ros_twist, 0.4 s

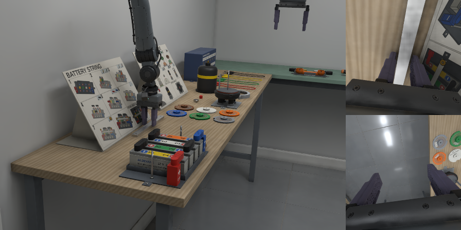R 320 18 423, 0 0 -100, 0 100 0, 94. L 131 522 18, 0 0 -100, 0 100 0, 31. Base. Camera -1301 -91 516, 90 32 -29, 34 -94 3

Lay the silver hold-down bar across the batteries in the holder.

right_twist: {linear: {x: 0.000, y: 0.000, z: 0.000}, angular: {x: 0.00, y: 0.00, z: 0.00}}
right_gripper: {position: 0.094}
left_twist: {linear: {x: 0.000, y: -0.002, z: -0.011}, angular: {x: 0.00, y: 0.00, z: 0.00}}
left_gripper: {position: 0.000}
cmd_vel: {linear: {x: 0.000, y: 0.000}, angular: {z: 0.000}}
